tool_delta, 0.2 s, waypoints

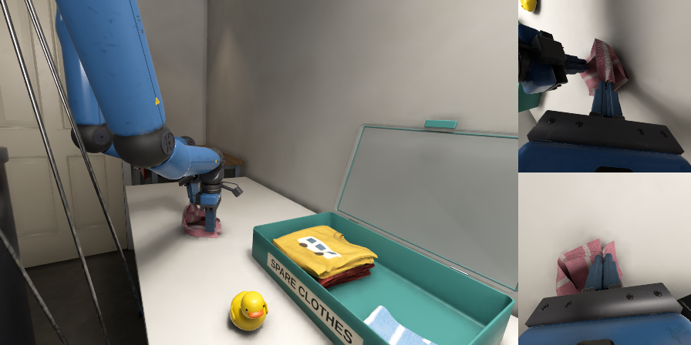R -137 361 738, 0 100 0, -2 0 -100, 6. L -212 307 825, 29 82 -50, -68 54 49, 2. Base. Camera 1169, 1 22 97, 100 -6 0

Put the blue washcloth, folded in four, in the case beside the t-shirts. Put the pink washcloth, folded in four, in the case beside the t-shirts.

R499503476499500505501 L500500499500500500502 B500500500
